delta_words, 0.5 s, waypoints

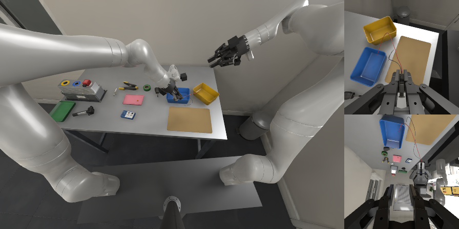R 209 335 543, -82 57 -1, 7 8 -99, 34. L 38 472 437, 52 84 16, 24 4 -97, 9. Camera 693, 0 83 55, 100 0 0

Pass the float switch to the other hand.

R right 1 L right 30 up 110 away 30 tipaway 2 cw 6 tipright 1 close 9
